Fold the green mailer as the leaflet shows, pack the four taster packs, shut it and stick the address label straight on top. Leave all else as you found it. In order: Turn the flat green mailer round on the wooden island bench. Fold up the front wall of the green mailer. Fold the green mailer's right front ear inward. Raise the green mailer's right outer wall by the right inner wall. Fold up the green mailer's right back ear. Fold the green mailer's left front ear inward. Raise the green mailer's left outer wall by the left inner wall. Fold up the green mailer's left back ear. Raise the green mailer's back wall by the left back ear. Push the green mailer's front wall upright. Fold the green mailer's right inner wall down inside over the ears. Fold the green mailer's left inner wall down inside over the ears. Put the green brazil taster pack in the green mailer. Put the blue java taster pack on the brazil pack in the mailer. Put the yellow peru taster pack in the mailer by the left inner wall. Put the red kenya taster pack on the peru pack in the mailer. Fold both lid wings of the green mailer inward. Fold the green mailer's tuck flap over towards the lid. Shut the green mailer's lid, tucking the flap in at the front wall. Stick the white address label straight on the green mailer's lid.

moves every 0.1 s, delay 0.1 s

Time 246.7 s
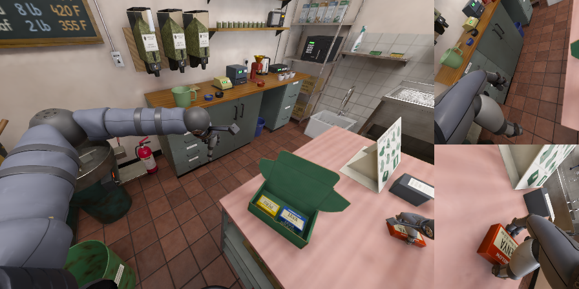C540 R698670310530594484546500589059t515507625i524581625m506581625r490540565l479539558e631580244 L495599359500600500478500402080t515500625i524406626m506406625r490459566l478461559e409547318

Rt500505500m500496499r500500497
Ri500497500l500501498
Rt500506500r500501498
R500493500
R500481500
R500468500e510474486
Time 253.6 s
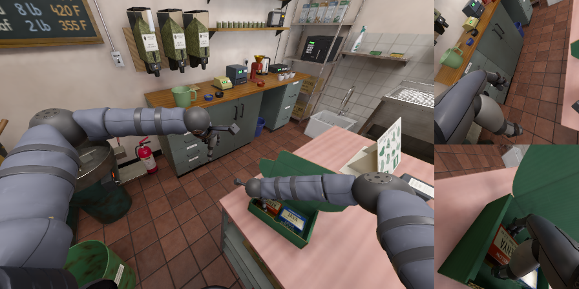C540 R561662337527594478564500576066t516504625i523585626m506585625r490542559l479540553e590572293 L495599359500600500478500402080t515500625i524406626m506406625r490459566l478461559e409547318

Rr500500502
Rr500500502l501499503
Rt499501500l500500502
Rr499500502l500500502
Rr499500502
R500493500r500500502
R500480500
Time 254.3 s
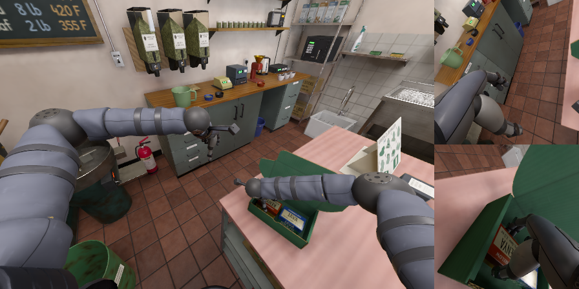C540 R561662337526594478564500576070t515504625i523589626m506589626r490541564l478539559e590572293 L495599359500600500478500402080t515500625i524406626m506406625r490459566l478461559e409547318

R500470500r500499501
R500468499r500499501
R500475499e505482500
R500488500e502491500
Re500499500
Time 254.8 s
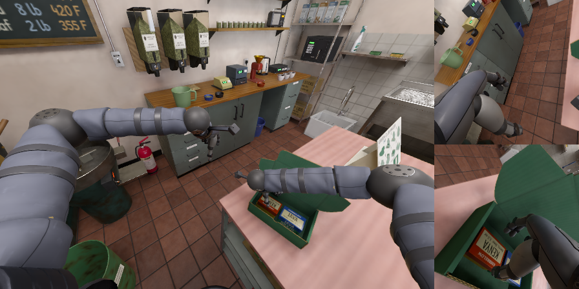C540 R561649337526594478564499577070t515504625i523589626m506589626r490541566l478539559e593564293 L495599359500600500478500402080t515500625i524406626m506406625r490459566l478461559e409547318

hold
hold
hold
R499497496502495503500
R498494492503490507500
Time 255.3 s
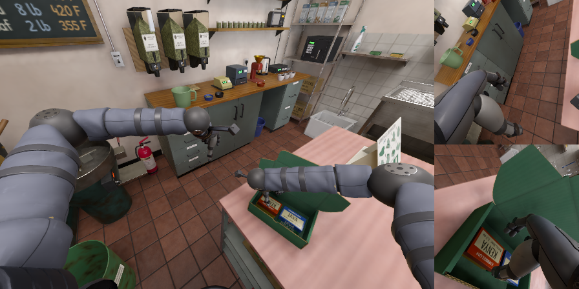C540 R560649337526594479564500577070t515504625i523589626m506589626r490540566l478539559e593564293 L495599359500600500478500402080t515500625i524406626m506406625r490459566l478461559e409547318

R498492490504488509500
R497492489504487509500
R497493489504487509500e524489484
R497493489504487509500
R497492489504486509500
